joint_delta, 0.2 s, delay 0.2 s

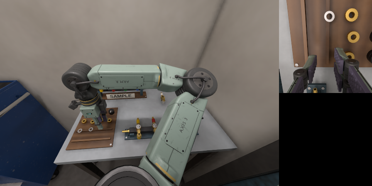R joints 60 111 -66 132 -59 93 1, 530 73 77, 0 0 -100, 97 -23 0, 29. Torso joints 586. Base. Camera 237 -26 468, 73 -23 -64, -30 -95 0

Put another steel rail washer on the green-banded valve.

R365499427449452475563500 B500500500
